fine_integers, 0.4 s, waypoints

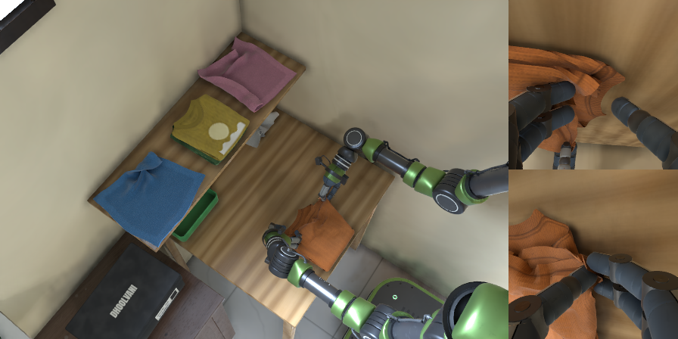R 546 -117 848, 0 38 -92, -11 -92 -38, 0, tips 0 -5 146, 12 4 146, -12 6 147. L 579 54 831, 0 -61 -79, 100 0 0, 30, tips 0 24 146, 12 -23 147, -12 -23 147. Base. Camera 282 552 2493, 29 -34 -90, -81 -58 -4
54605,-11702,84786,-27429,1563,305,0,0,-509,14606,1151,363,14639,-1152,613,14746,57938,5438,83069,18354,18450,-6327,2981,0,2395,14561,1152,-2314,14667,-1152,-2279,14655,0,0,0

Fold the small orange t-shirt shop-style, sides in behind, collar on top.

54731,-13103,84401,-28108,2239,384,0,0,2847,12262,1151,-2069,13164,-1151,-2091,13163,57939,5436,83041,18348,18444,-6328,3024,0,2421,14567,1152,-2373,14682,-1152,-2313,14664,-2,-3,0
